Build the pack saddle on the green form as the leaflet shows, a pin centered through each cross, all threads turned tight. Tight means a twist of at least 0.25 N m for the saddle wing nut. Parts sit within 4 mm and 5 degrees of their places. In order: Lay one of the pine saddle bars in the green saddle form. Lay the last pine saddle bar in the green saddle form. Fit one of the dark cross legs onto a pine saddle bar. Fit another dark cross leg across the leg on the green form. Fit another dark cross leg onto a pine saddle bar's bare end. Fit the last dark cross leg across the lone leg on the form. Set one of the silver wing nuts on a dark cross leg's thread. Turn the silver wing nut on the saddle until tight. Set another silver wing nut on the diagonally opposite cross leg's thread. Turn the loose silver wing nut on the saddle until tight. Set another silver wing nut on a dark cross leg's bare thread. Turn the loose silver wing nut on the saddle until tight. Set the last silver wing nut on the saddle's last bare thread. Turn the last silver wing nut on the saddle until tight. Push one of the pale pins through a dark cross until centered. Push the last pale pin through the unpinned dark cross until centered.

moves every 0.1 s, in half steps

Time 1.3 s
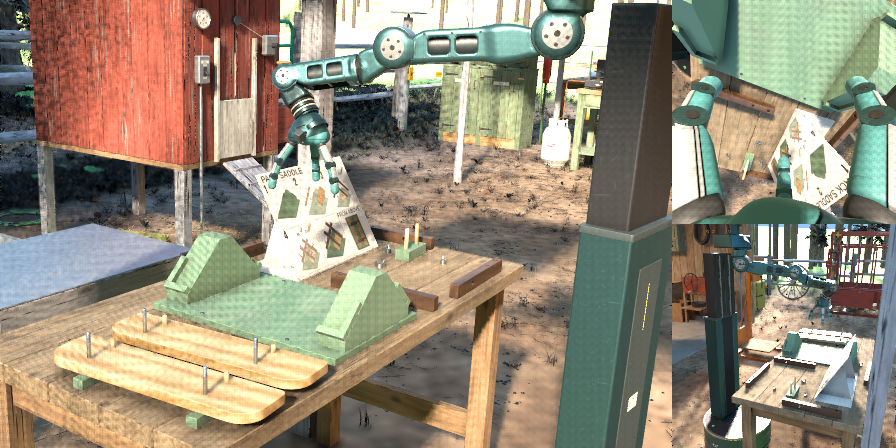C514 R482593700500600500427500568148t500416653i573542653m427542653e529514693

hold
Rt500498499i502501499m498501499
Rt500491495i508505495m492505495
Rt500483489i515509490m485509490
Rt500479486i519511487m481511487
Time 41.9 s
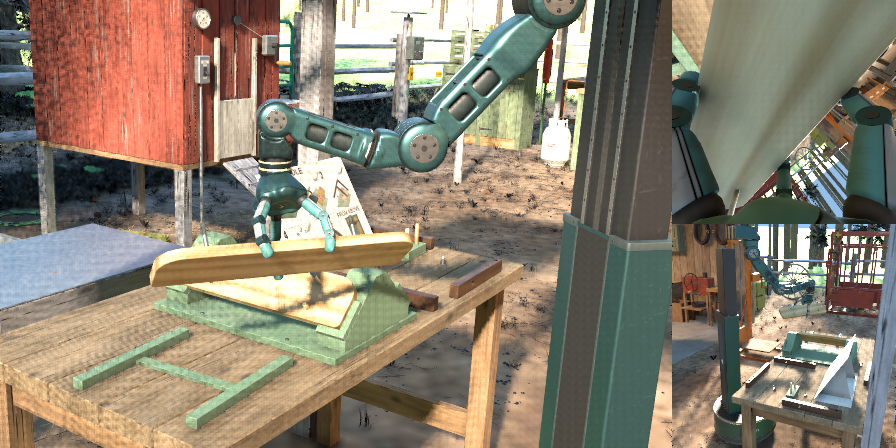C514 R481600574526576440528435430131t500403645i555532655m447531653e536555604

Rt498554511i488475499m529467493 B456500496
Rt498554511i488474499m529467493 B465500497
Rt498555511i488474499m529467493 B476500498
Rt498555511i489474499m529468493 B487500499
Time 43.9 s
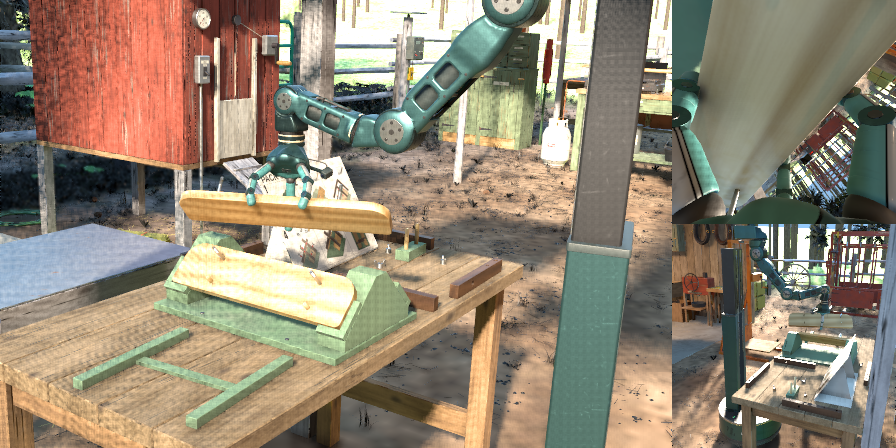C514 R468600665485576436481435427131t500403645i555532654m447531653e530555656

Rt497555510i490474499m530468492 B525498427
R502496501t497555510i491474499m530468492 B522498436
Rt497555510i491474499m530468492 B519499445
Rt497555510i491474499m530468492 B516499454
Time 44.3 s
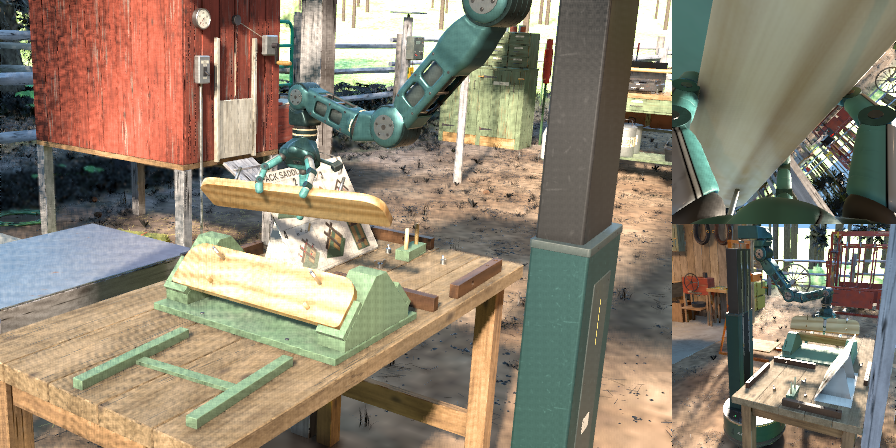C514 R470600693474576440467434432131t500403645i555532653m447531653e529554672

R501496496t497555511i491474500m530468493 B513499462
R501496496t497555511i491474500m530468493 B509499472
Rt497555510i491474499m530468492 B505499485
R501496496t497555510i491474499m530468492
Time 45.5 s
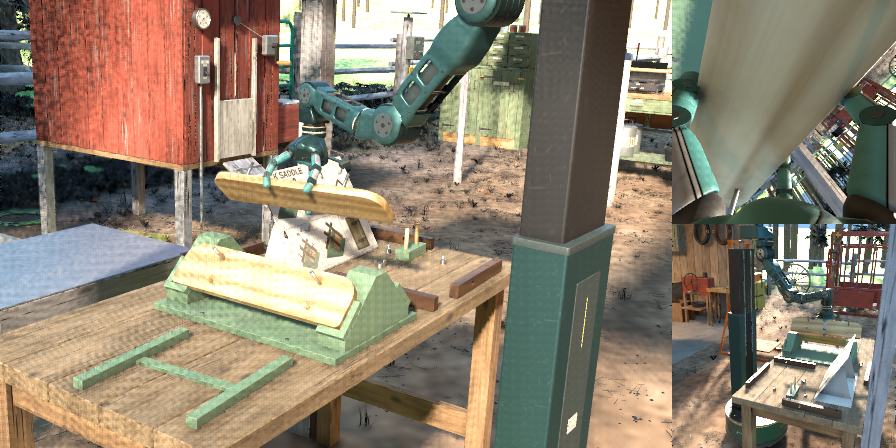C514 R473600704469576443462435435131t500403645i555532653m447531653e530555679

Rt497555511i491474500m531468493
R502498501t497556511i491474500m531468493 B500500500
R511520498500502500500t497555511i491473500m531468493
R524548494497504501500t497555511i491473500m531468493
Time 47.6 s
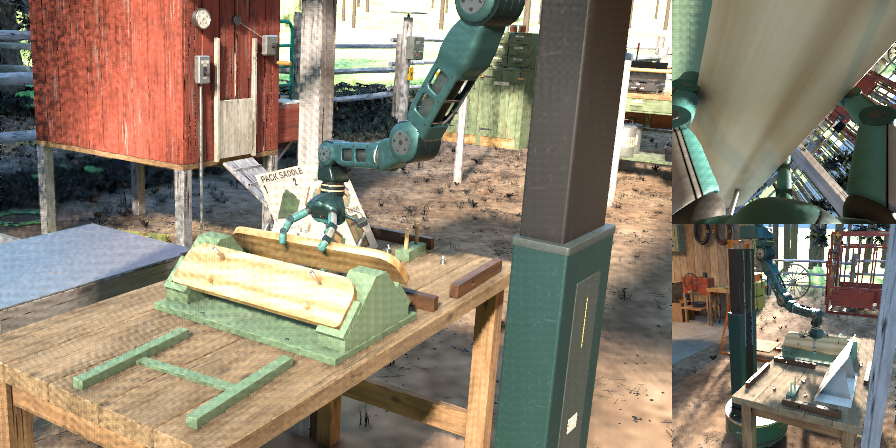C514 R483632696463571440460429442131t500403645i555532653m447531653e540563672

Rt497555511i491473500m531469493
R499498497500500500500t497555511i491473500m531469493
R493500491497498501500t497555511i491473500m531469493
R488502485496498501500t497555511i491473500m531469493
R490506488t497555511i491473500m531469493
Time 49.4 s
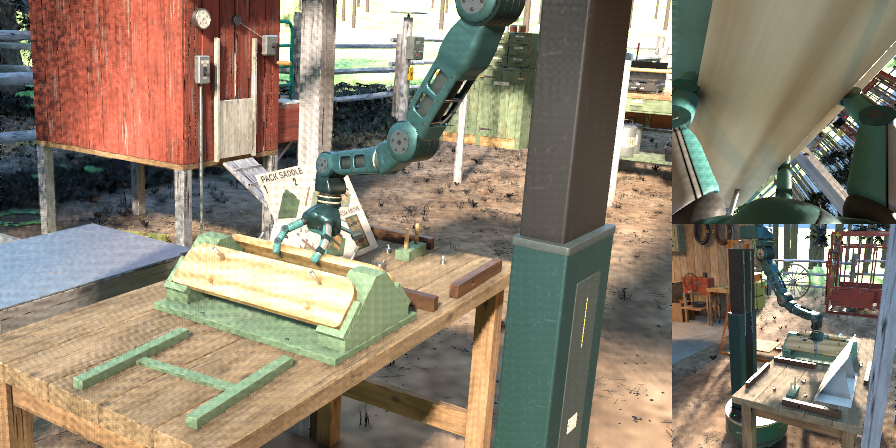C514 R480638693459569440461428443131t500403645i555532653m447531653e539563671

Rt497555511i491473500m531469493
R500500500t497542511i488481501m527473495
Rt498519508i497491501m512489500
Rt500499500i501500500m499500500
hold
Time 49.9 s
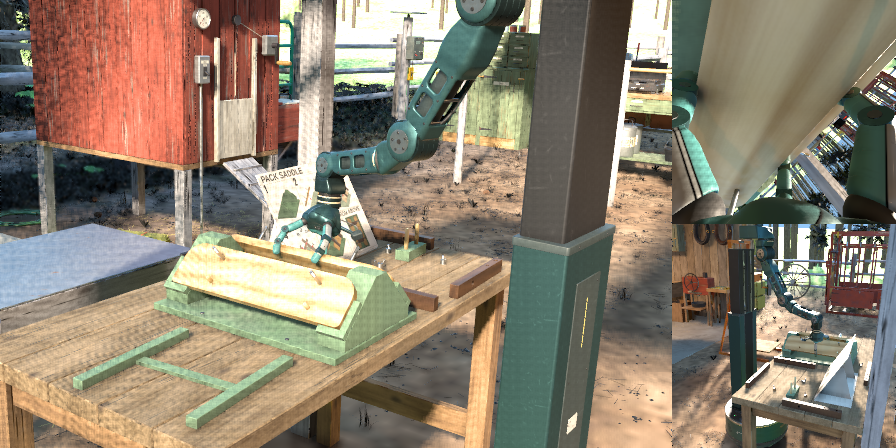C514 R480638693459569440461428443134t500401644i556532654m446531653e538562672

Rt500500501i502501500m498501500
Rt500501501i502501500m498501500
Rt500501501i505503500m495503500
Rt500503502i516509499m484509499
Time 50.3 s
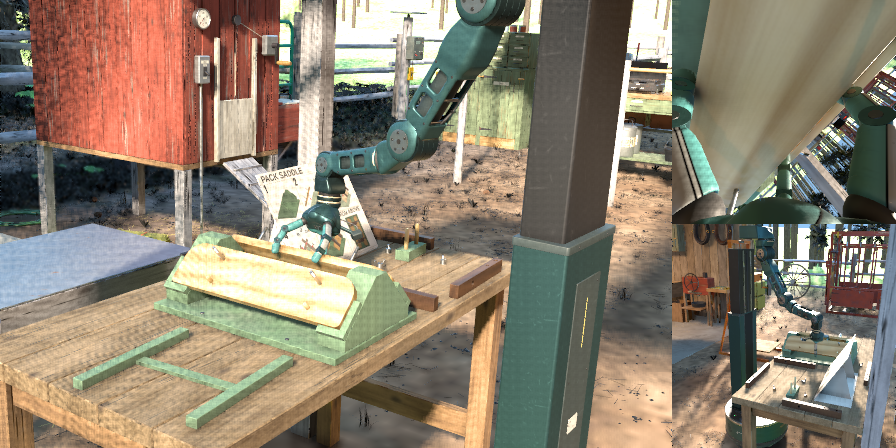C514 R480638693460569440461428443139t500398643i557533654m444532653e538562672

Rt500503500i521512495m475514495
Rt500499496i520511492m478513492
Rt500493491i515509490m483510490
Rt500490491m491505493
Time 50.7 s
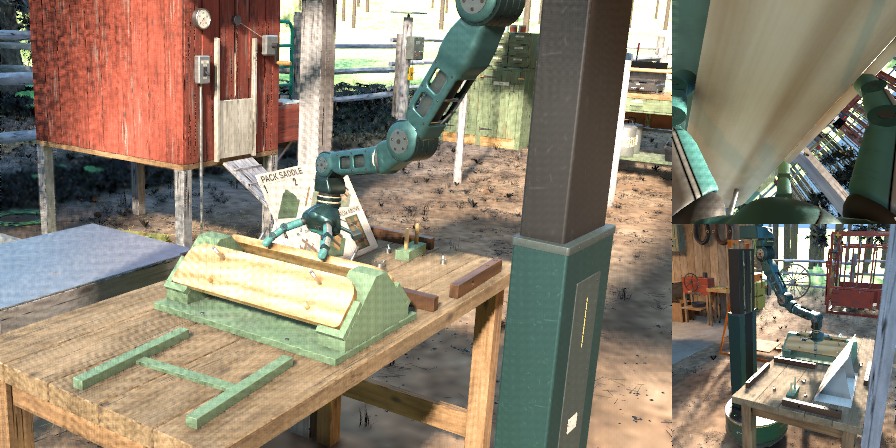C514 R480638693459569440461428443148t500397639i580546647m419547647e538562672

Rt500498498
Rt500504504
Rt500507506
Rt500506505
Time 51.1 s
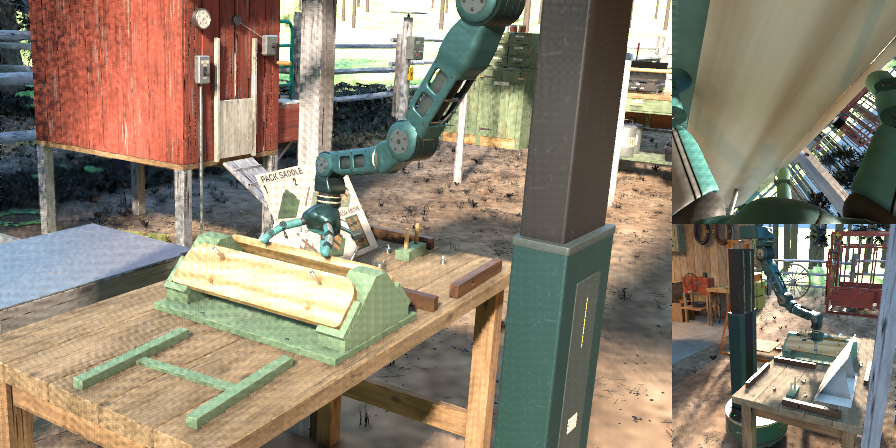C514 R480638693459569440461428443148t500396639i586549643m414550643e538562672

Rt500505504
hold
hold
hold
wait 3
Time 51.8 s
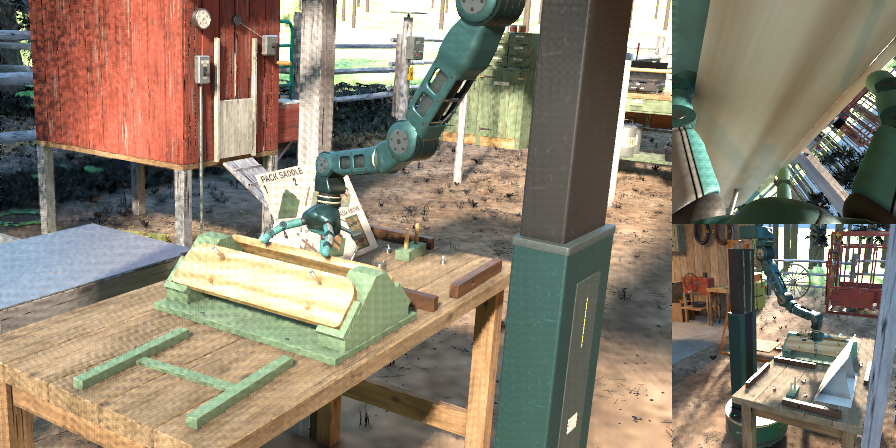C514 R480638693460569440461428443148t500401643i586549643m414550643e538562672

hold
R509484512t500503503i497498503m504497504
R517470523t500509506i492495506m509495507
R523462531i490494508m511494508
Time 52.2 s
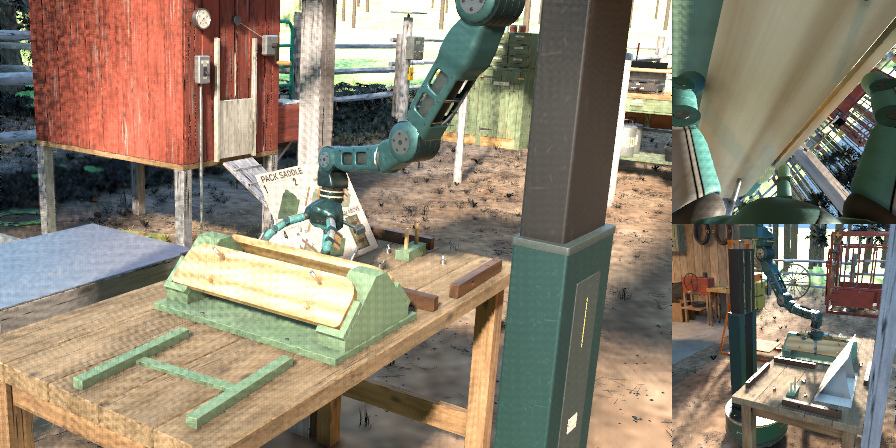C514 R482634696459569440461428443148t500405646i581547647m419547647e540563672

R523462530t500498498i490494507m512493507
R533462533504500495500i490494505m511493504
R547462534511500487500i489494502m510494502
R574466531524500475500i491495501m509495501
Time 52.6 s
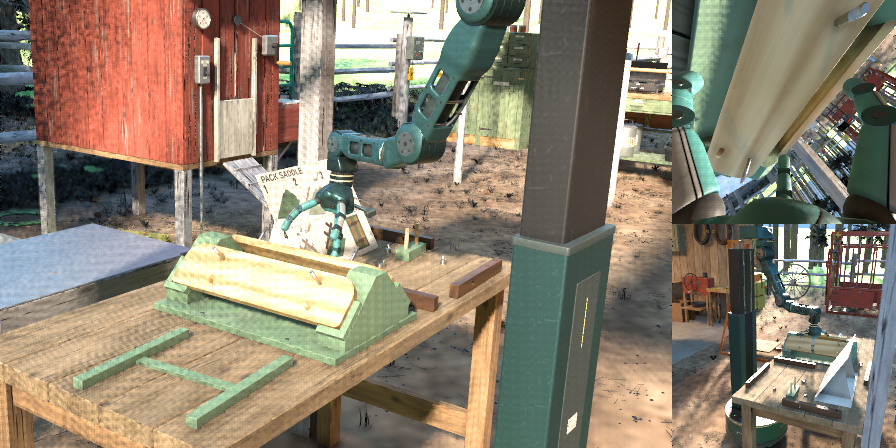C514 R490627703463575444457433439148t500402643i568539653m432539653e543564672

R597474526535500462500i490494500m510494500
R608502526545500457500i490494500m510494500
R602532530551500459500i490494500m510494500
R588566533552498468500i490494500m510494500
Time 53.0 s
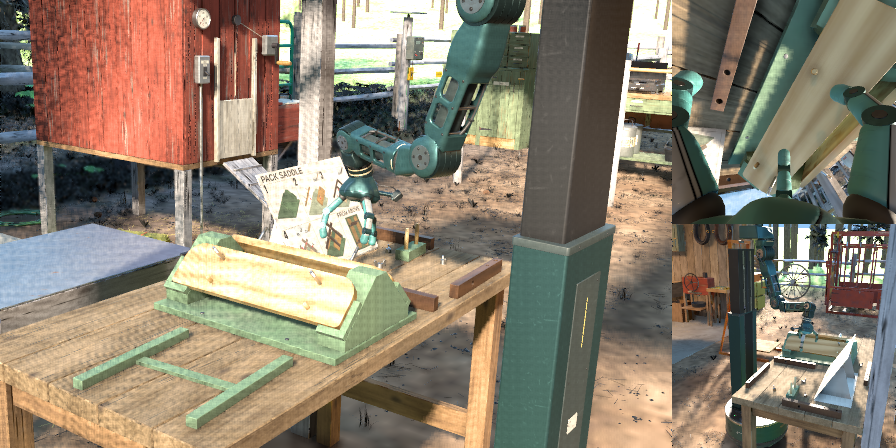C514 R511629709487595472442470424136t500401643i557533653m444532653e550569662

R572586536552496474500i490494500m510494500
R558594529543494481500i490494500m510494500
R543590522533496486500i490494500m510494500
R526578511520498492500i490494500m510494500
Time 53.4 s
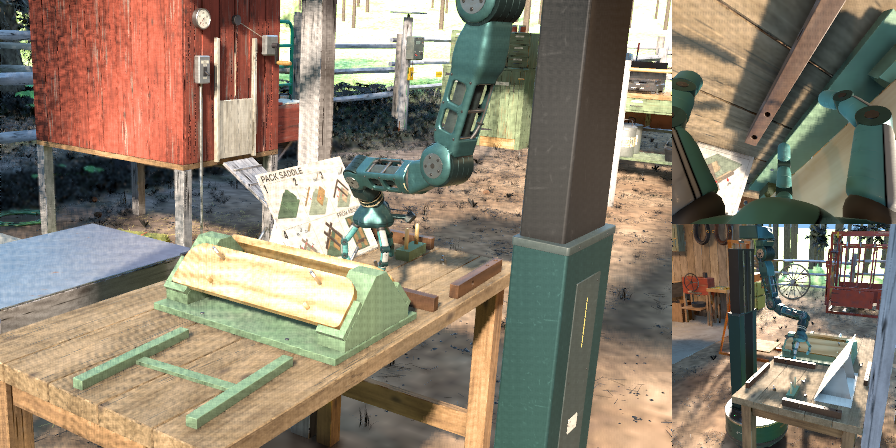C514 R523647716500600498442498418118t500401643i545526653m456525653e555572655

R509562503i490494500m510494500
R500536500i490494500m510494500
Rt500507504i499499500m501499500
Rt500535511i490494498m510494498
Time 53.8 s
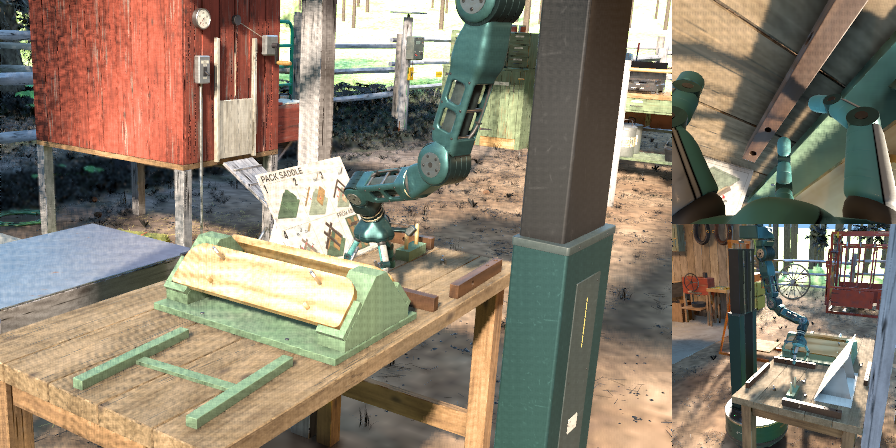C514 R523654716500600500443500418102t500405645i536521653m464521653e554571656

Rt500526509i498499500m502499500
R501500498t500523504i496498500m504498500
Rt500513500i499499501
Rt500516499
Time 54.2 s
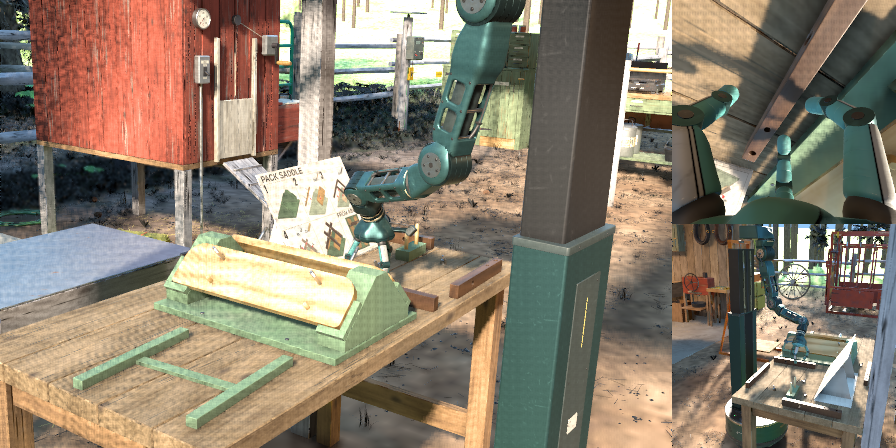C514 R523654716500600500443500418075t500436653i532518652m468518652e554572655

Rt500517500
Rt500514500
Rt500512500
Rt500512500
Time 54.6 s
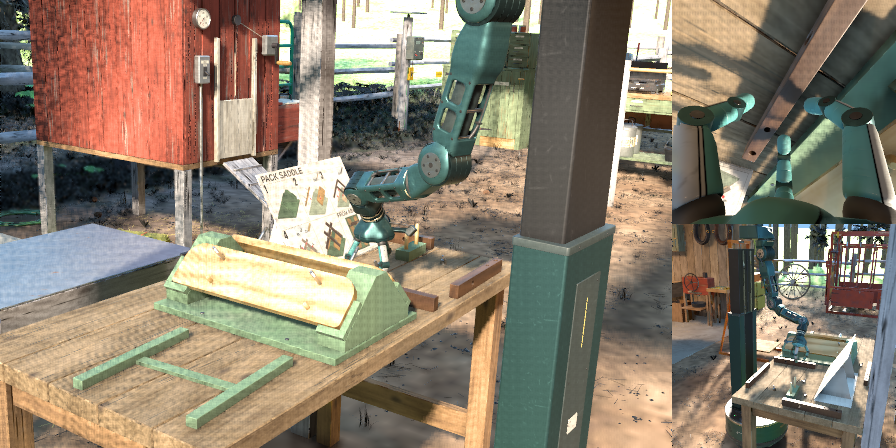C514 R523654716500600500443500418063t500452652i531518653m469518652e554572655

Rt500512500
Rt500510498i486492495m514492495
Rt500501500i500500499m501500500
R497502501t500501501i502501501m498501501
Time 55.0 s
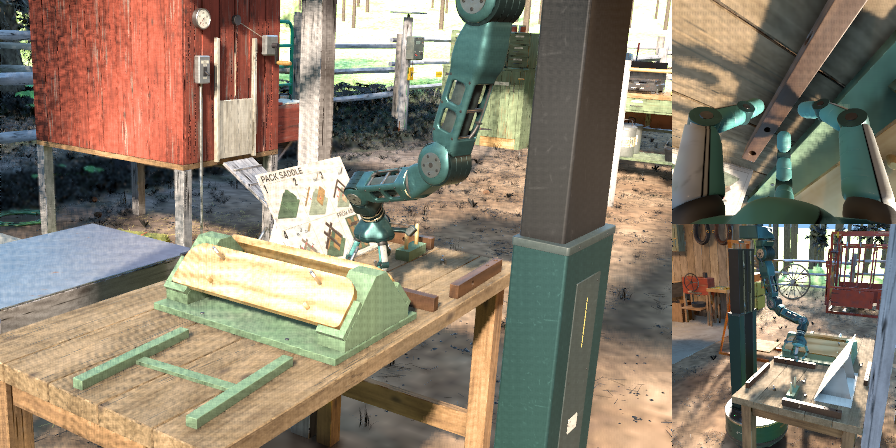C514 R523654716500600500443500418047t500463652i526515651m474515651e554572655

Rt500500501i507504502
hold
hold
R500514500
R500530500
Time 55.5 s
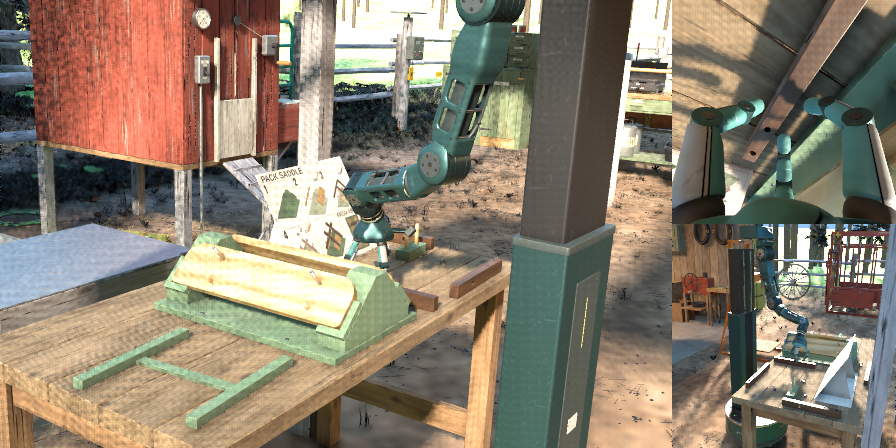C514 R523655716500600500443500418055t500464652i531518652m469518653e553571656

R500538500
R498534499
R498520499
hold
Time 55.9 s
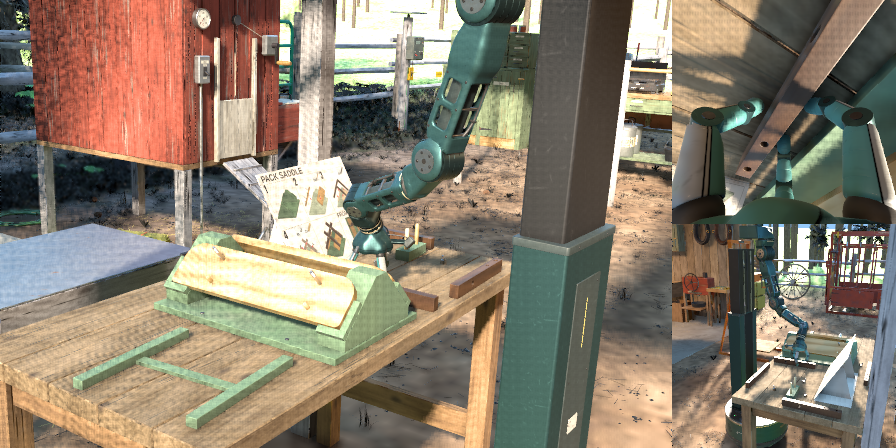C514 R523661716500600500443500418055t500464652i531518652m469518653e551570659

R500500500
hold
Rt500503500i498499500m503498500
Rt500508500i493496500m508496500
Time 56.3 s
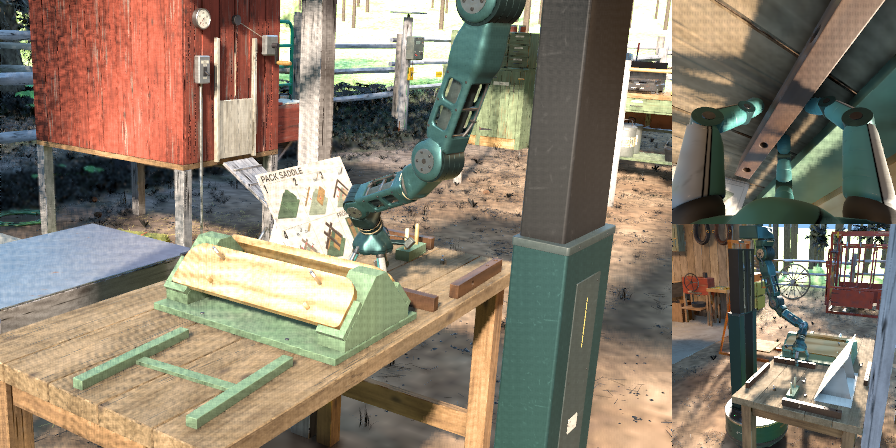C514 R523661716500600500443500418055t500464652i531518652m469518653e551570659

Rt500512500i490494500m511494500
Rt500512500i490494500m511494500
Rt500512500i490494500m511494500
Rt500498500i490494500m505497500
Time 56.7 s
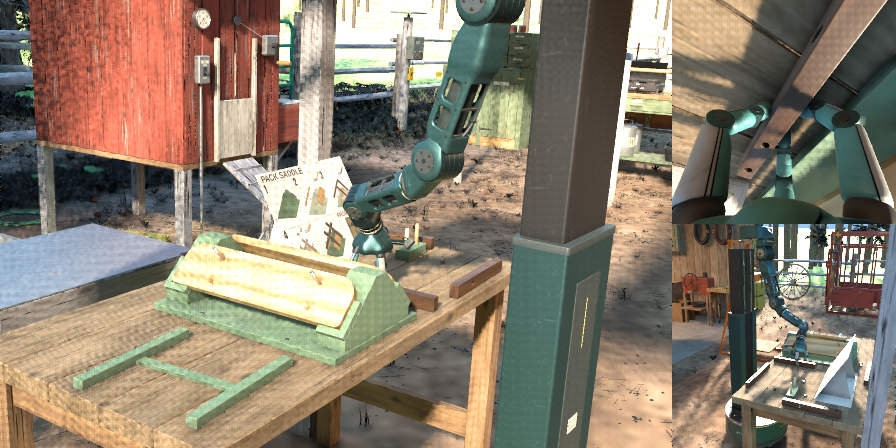C514 R523661716500600500443500418032t500475654i521512653m479512654e551570659

Ri501500500m507496499
Rt500509497i494497497m508496496
Rt500521493i487492492m515491492
Rt500527489i476486486m522487486
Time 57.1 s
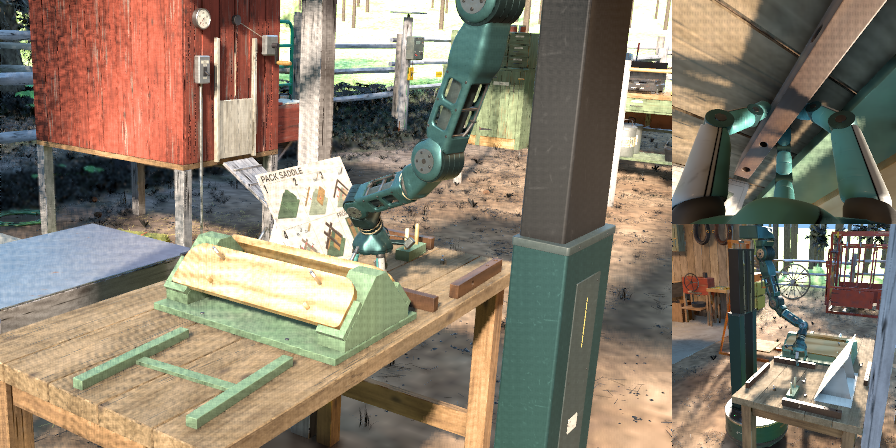C514 R523661716500600500443500418027t500474654i517510652m484510653e551570659

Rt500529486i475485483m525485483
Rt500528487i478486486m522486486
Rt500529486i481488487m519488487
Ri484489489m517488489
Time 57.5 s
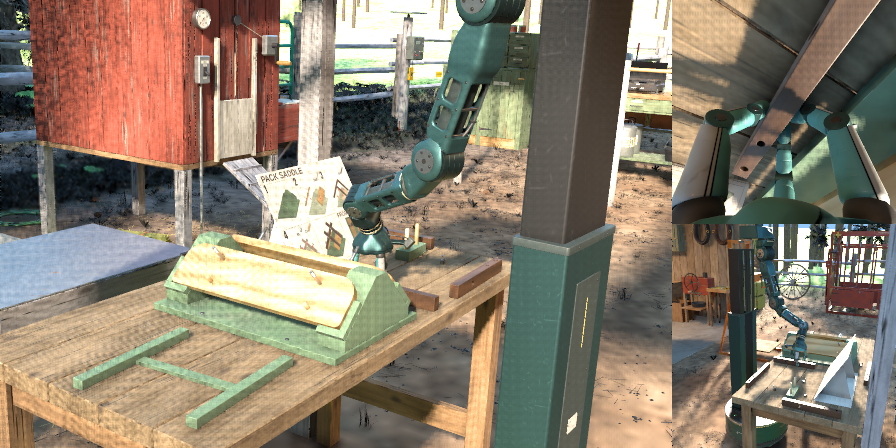C514 R523661716500600500443500418019t500472654i512507650m489507651e551570659

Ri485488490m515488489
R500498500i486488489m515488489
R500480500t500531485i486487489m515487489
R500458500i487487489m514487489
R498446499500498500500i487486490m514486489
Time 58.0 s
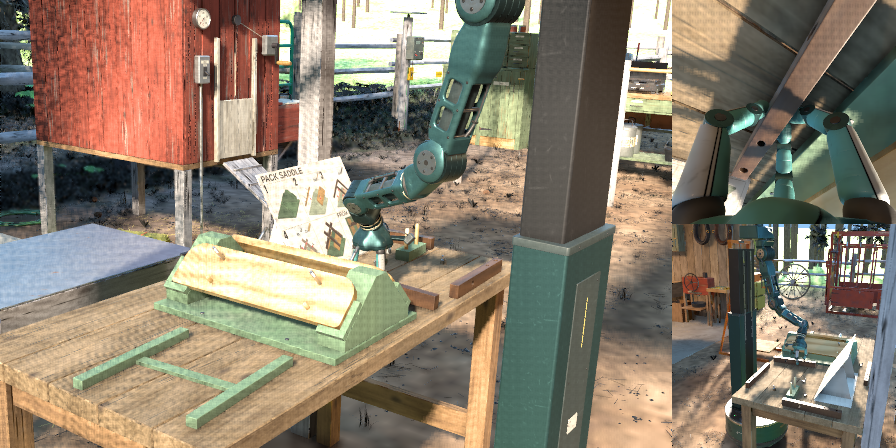C514 R523659716500600500443500418019t500472654i511506649m489506650e553571657

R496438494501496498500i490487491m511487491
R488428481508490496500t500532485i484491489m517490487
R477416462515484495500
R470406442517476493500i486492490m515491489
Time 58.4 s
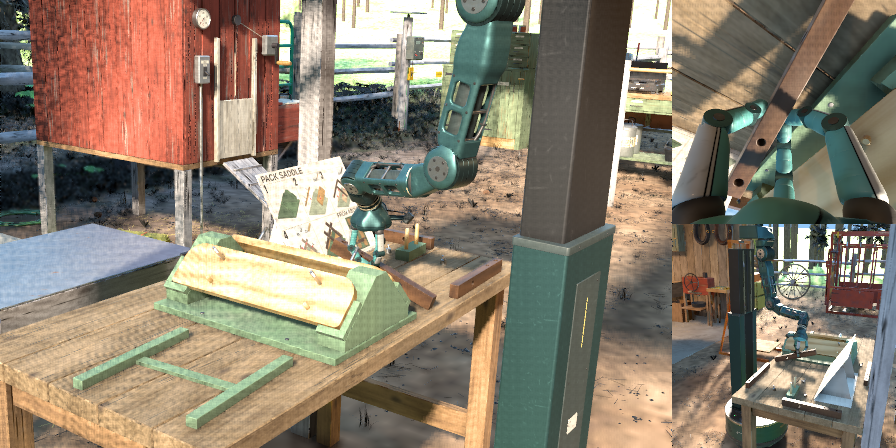C514 R521643712502600506448506415015t500470655i508504648m493504648e557573650

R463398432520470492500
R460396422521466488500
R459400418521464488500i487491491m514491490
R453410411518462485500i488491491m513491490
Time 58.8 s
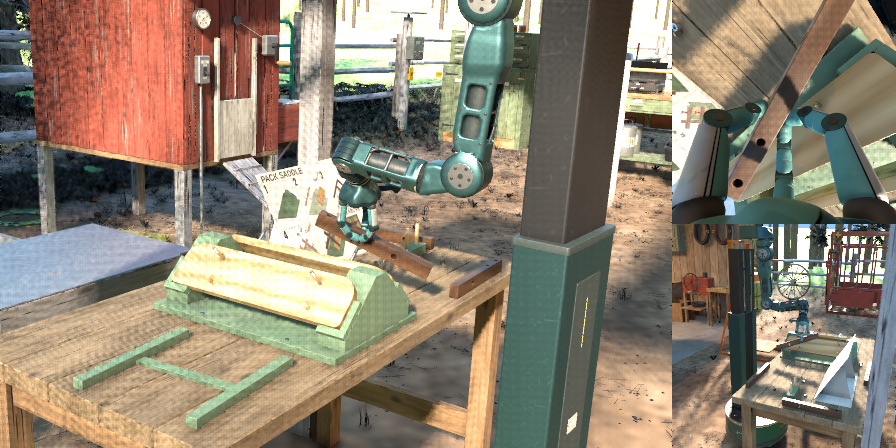C514 R514625699506598519466520408015t500470655i508504647m493504648e564574642

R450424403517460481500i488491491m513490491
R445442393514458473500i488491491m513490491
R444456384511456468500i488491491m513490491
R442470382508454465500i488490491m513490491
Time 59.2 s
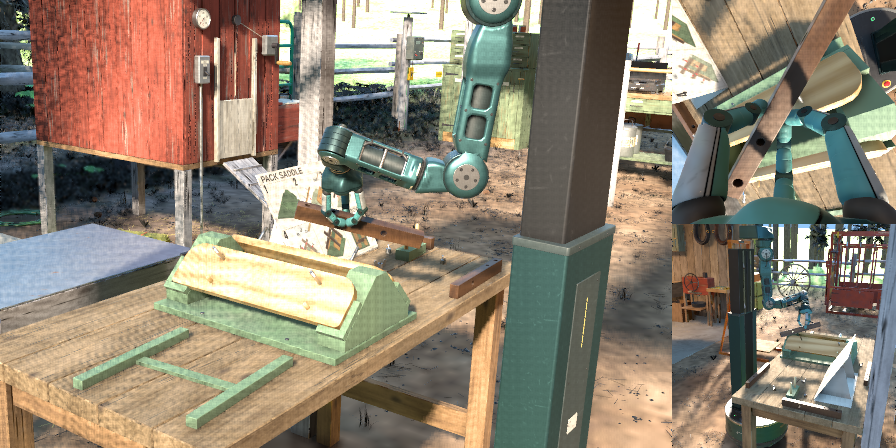C514 R503609677514593535502535406015t500470655i508504648m493504648e560574640

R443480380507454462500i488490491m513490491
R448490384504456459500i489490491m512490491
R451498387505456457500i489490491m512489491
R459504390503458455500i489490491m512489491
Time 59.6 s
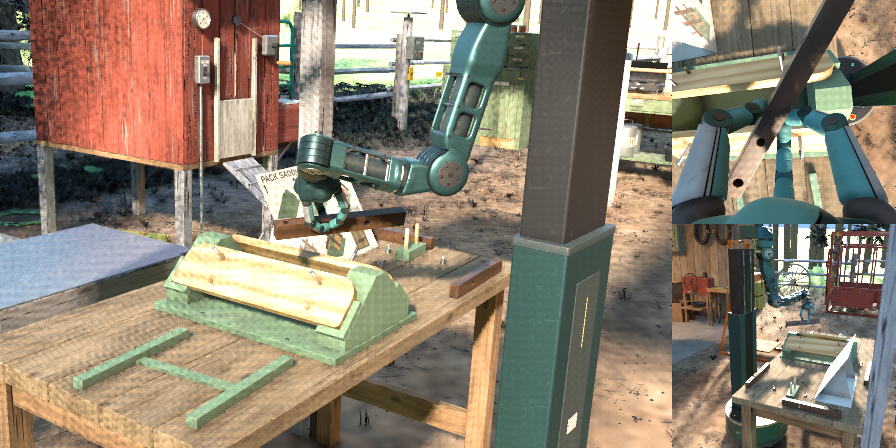C514 R493607653526585545540533415015t500470655i508504648m493504648e547571633

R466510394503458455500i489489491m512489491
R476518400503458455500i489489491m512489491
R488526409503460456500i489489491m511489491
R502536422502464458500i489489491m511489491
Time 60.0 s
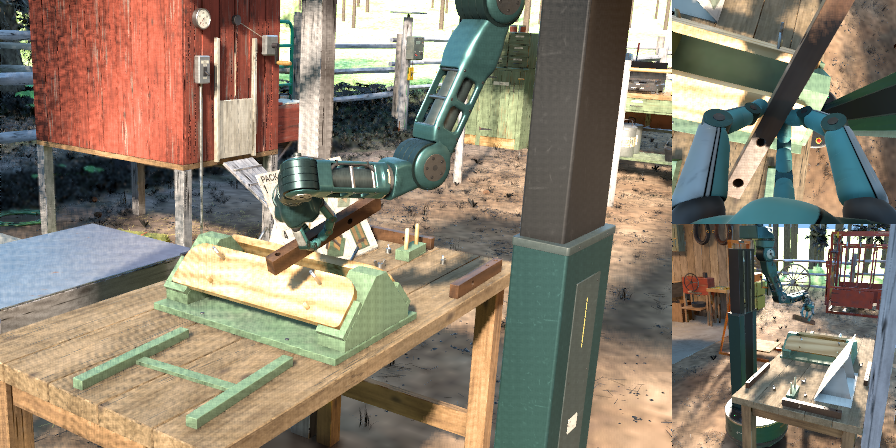C514 R488610633537573557571518432015t500470655i508504648m493504648e537566622

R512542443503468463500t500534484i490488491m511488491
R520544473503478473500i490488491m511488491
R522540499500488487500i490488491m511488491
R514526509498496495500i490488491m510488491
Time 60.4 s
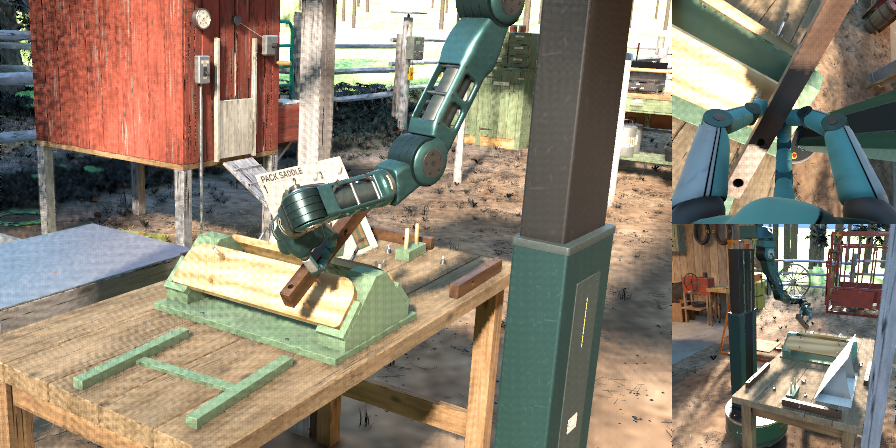C514 R491617626540564565583504444015t500470655i508504648m493504648e535564616

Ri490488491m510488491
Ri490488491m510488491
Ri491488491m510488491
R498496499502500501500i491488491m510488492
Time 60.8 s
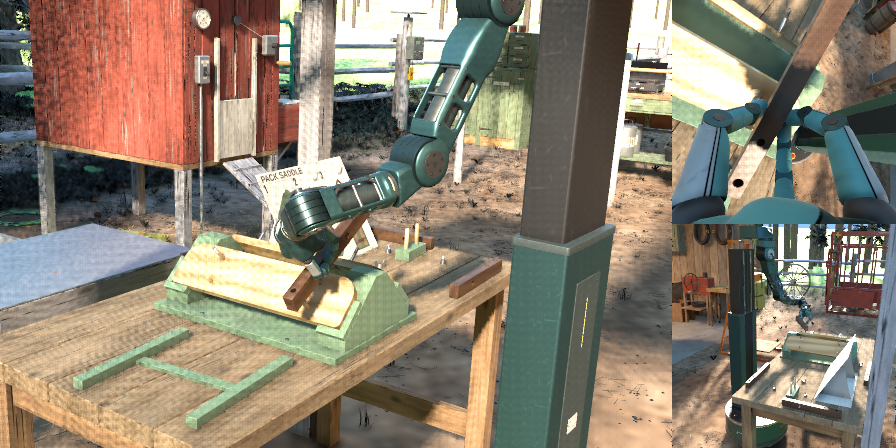C514 R492619627540564565584503445015t500470655i508504648m493504648e536564617

R491478497508498496500i491488491m509488492
R479456493512496491500i491488492m509488492
R467436490517494489500i491488492m509488492
R460426492520494486500i491488492m509488492
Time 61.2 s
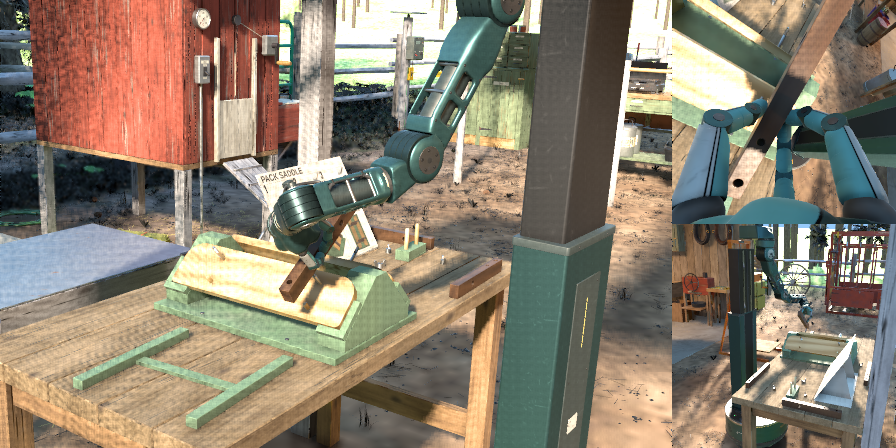C514 R489612626541558570585503448015t500470655i508504648m493504648e531561614

R464432494517494487500i492488492m509488493
R472446496514496490500i492488492m508488493
R485470499508498494500i492488492m508488493
Ri492487492m508488493
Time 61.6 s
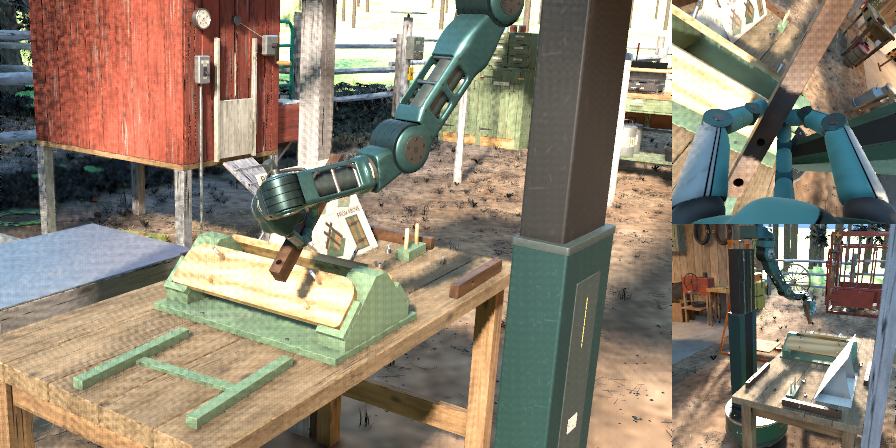C514 R483601625543548577587501450015t500470655i508504648m493504648e525556609

Ri492487492m508488493
Ri492487492m507488493
Ri493487492m507488493
R500510500i493487492m507488493e500510500
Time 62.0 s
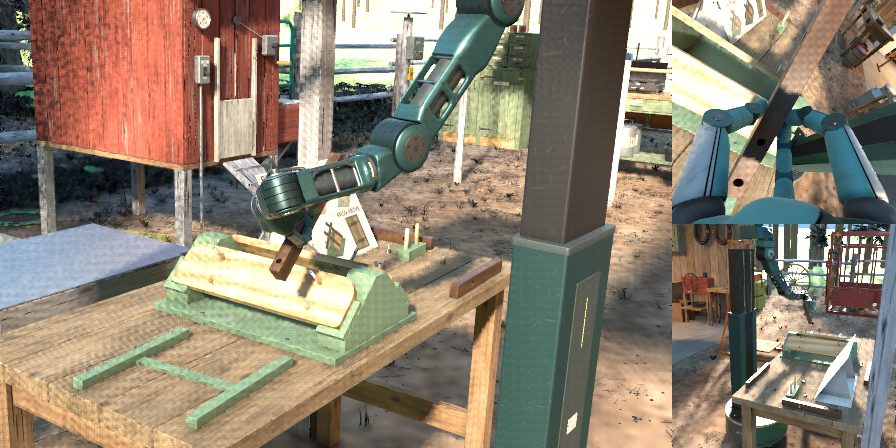C514 R483600625543547577587501450015t500470655i508504648m493504648e525556609

R500526500i493487492m507488493e500528500
R500540500i493487492m507488493e500542500
R500544500i493487493m506488494e500546500
R500538500i493487493m506487494e500542500
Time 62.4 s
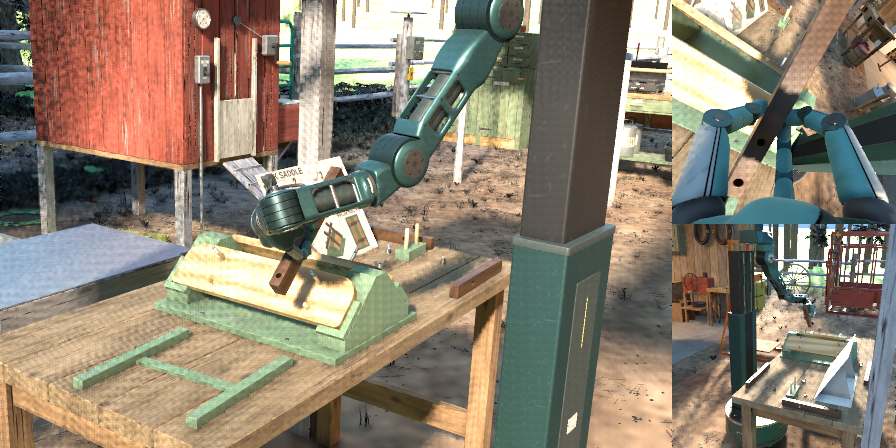C514 R483609626543547577587501450015t500470655i508504648m493504648e525563609

R500524500t500535483i494487493m506487494e500528500
Ri494487493m506487494
Ri494487493m506487494
Ri494487493m505487494
